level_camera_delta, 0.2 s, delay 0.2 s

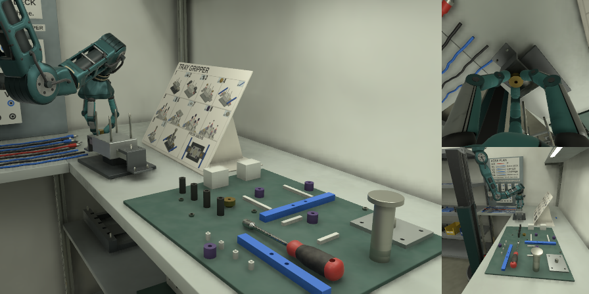R -354 272 1224, 0 100 0, 82 0 -57, 23, tips 0 -19 151, 16 9 152, -18 10 151. Base. Camera 361, 0 26 97, 100 0 0

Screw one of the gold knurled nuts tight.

R499500499500512500492t500526485i468481473m534480473 B500500500
